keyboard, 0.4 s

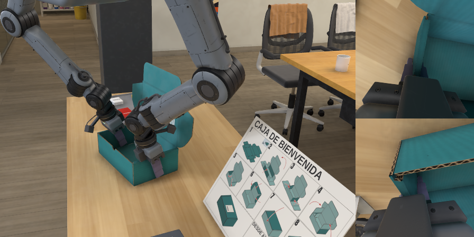R -57 683 1072, 23 96 17, -57 0 82, 16. L -201 682 1275, 30 93 21, 57 0 -82, 14. Base. Camera 706, 1 42 91, 100 -2 0

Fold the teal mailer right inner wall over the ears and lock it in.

R> d2 r11 s4 x10 L> x4
